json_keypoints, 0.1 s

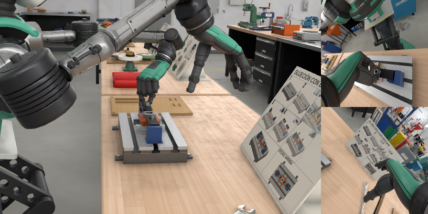R 468 -401 258, 0 1 -100, 100 0 0, 96, tips 15 -12 123, 21 106 124, 4 106 125, -13 107 122, -28 104 102. L 489 43 107, 0 -1 -100, 91 41 0, 4, tips 15 -34 123, 16 -61 126, 6 -45 62, -10 -43 56, -22 -42 51. Base. Camera 32 -1099 437, 39 88 -27, 92 -39 4
{"right": {"points": [467.9, -401.8, 377.8, 409.5, -401.1, 257.9, 525.5, -400.7, 257.6], "thumb": [15.0, -12.1, 123.1], "index": [21.1, 105.7, 124.2], "middle": [4.0, 106.3, 125.3], "ring": [-12.5, 106.7, 121.6], "little": [-28.1, 104.4, 102.2]}, "left": {"points": [488.3, 44.1, 227.3, 500.0, 48.3, 107.4, 477.8, 38.3, 107.3], "thumb": [15.4, -33.6, 123.4], "index": [15.9, -60.7, 125.5], "middle": [6.3, -45.2, 62.5], "ring": [-9.9, -42.6, 56.0], "little": [-21.9, -42.1, 51.1]}, "base": [0.0, 0.0, 0.000]}

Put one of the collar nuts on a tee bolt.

{"right": {"points": [467.6, -401.3, 378.0, 409.3, -400.6, 258.2, 525.3, -400.2, 257.9]}, "left": {"points": [487.7, 43.5, 227.1, 497.7, 47.3, 107.2, 479.3, 39.6, 107.1], "thumb": [16.4, -43.6, 120.4], "index": [17.9, -46.6, 120.5], "ring": [-10.4, -42.1, 56.5], "little": [-21.5, -42.1, 51.3]}}
